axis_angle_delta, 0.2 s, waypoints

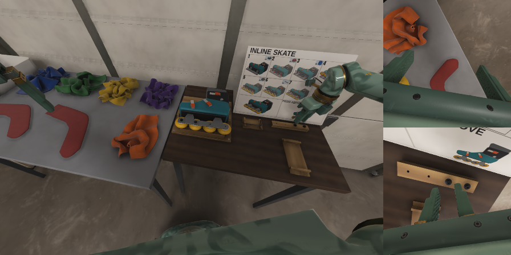R 466 -549 862, 0 0 -100, 14 -99 0, 26. L 398 320 1108, 0 0 -100, -45 89 0, 110. Base. Camera 159 -12 1316, 60 -10 -80, -16 -99 0

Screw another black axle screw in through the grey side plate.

right position: 0.0 -0.2 -1.2; rotation: -0.22 0.00 0.98 1.8
left position: 0.0 0.1 0.0
base: 0.0 0.0 0.0
